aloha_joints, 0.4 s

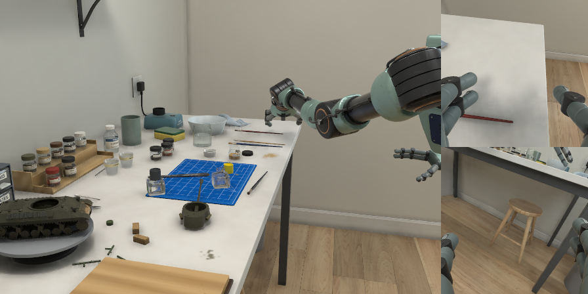R joints 12 38 52 121 -90 -37, 499 -357 656, 36 92 -15, 90 -30 33, 126, tips 0 -75 146, 12 74 147, -12 74 147. L joints 59 -14 39 21 -53 53, 808 -30 793, 61 -51 -60, -64 -77 0, 87, tips 0 54 145, 12 -50 146, -12 -50 147. Torso joints 502. Camera -452 976 1162, 83 -48 -28, -50 -86 0
[1.029, -0.252, 0.682, 0.373, -0.919, 0.932, 0.69, 0.000, 0.054, 0.145, 0.012, -0.050, 0.146, -0.012, -0.050, 0.147, 0.208, 0.671, 0.912, 2.111, -1.563, -0.653, 1.00, 0.000, -0.075, 0.146, 0.012, 0.074, 0.147, -0.012, 0.074, 0.147, 0.502]

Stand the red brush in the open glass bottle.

[1.032, -0.248, 0.672, 0.388, -0.905, 0.918, 0.63, 0.000, 0.050, 0.145, 0.012, -0.048, 0.146, -0.012, -0.048, 0.147, 0.209, 0.670, 0.912, 2.110, -1.563, -0.654, 1.00, 0.000, -0.075, 0.146, 0.012, 0.074, 0.147, -0.012, 0.074, 0.147, 0.502]
